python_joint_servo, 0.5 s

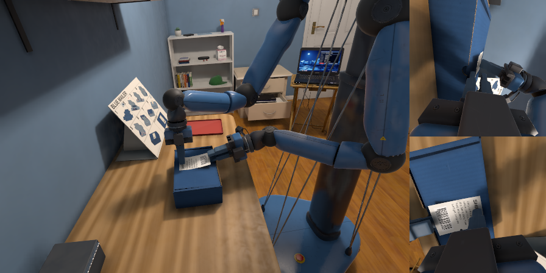R joints -23 31 77 9 -103 -62, 569 35 90, 1 18 -98, 100 -4 0, 0. L joints -46 -19 110 111 45 -15, 459 41 95, 97 -3 -25, 25 -1 97, 13. Torso joints 636. Base. Camera 544 705 565, -9 -86 -50, -99 14 -7
right.servo_j([-0.409, 0.540, 1.339, 0.164, -1.801, -1.081])
right.gripper.move(0.000)
left.servo_j([-0.795, -0.337, 1.912, 1.930, 0.793, -0.263])
left.gripper.move(0.013)
torso.move(0.636)
base.move(0.000, 0.000, 0.000)

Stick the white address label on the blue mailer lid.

right.servo_j([-0.409, 0.534, 1.329, 0.165, -1.785, -1.083])
left.servo_j([-0.886, -0.384, 1.899, 1.936, 0.871, -0.200])
